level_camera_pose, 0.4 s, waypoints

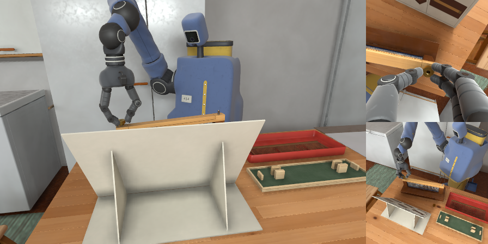R -218 240 736, -1 100 0, -90 -1 -44, 17, tips 0 -21 176, 15 20 178, -15 19 178. Base. Camera 1283, -1 33 94, 100 2 0
R446560434499600500410499456017t500500500i500500500m500500500 B500500500

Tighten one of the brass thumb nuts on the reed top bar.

R446560434499600501404499528001t500510496i500491497m500491497
